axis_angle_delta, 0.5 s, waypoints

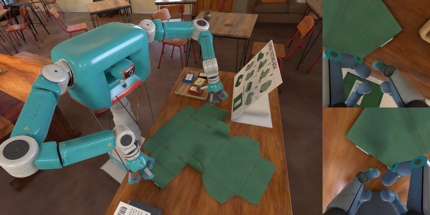R 459 -274 30, 34 -3 -94, 94 -7 34, 6, tips 0 0 123, 19 0 91, 0 19 91, -20 0 91. L 504 300 29, 34 -3 -94, -94 8 -34, 6, tips 0 0 124, 20 0 91, 0 -19 91, -19 0 91. Base. Camera 768 -484 719, -49 56 -67, 79 60 -8

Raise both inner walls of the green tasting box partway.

right position: 0.1 1.0 -2.2; rotation: 0.70 0.14 0.70 0.1; thumb: 0.0 0.0 0.0; index: 0.0 0.0 0.0; middle: 0.0 0.0 0.0; ring: 0.0 0.0 0.0
left position: -0.1 -1.2 -2.0; rotation: 0.36 -0.93 0.00 0.2; gripper: 0.7; thumb: 0.0 0.1 0.0; index: 0.0 0.0 0.0; middle: 0.0 0.0 0.0; ring: 0.0 0.0 0.0
